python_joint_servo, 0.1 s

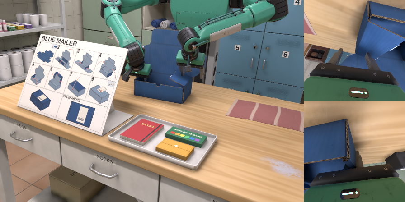R joints 79 18 -106 66 -67 93 43, 565 -116 32, -58 -3 -82, 5 -100 0, 9. L joints 88 23 -109 76 121 -92 -129, 553 115 110, -58 -2 -82, 5 -100 -1, 74. Torso joints 666. Base. Camera 1708 419 468, -85 -36 -39, -41 91 4
right.servo_j([1.374, 0.322, -1.854, 1.158, -1.176, 1.624, 0.747])
right.gripper.move(0.009)
left.servo_j([1.535, 0.396, -1.906, 1.330, 2.116, -1.599, -2.245])
left.gripper.move(0.074)
torso.move(0.666)
base.move(0.000, 0.000, 0.000)

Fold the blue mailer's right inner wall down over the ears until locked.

right.servo_j([1.362, 0.318, -1.858, 1.147, -1.180, 1.615, 0.739])
right.gripper.move(0.000)
left.servo_j([1.497, 0.362, -1.904, 1.288, 2.098, -1.585, -2.252])
left.gripper.move(0.066)
torso.move(0.665)
